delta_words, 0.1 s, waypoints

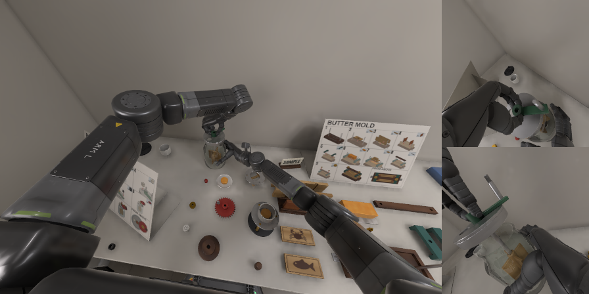R -23 568 507, -93 37 1, 1 0 100, 96, tips 15 -31 111, 21 125 112, 4 125 113, -13 126 109, -30 122 88. L -31 434 512, -1 100 4, 95 2 -33, 17, tips 15 -30 124, 25 -62 125, 7 -63 125, -10 -43 56, -22 -42 51. Base. Head 7 46. Camera 651, 0 72 69, 100 0 0

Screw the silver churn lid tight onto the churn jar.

R near 1 tipaway 0t500500500i500500500m500500500r500500500l500500500 L down 6 away 1 tipaway 0 close 14t504469486i496516494m499516493r500500500l500500500 B499500500 E500499
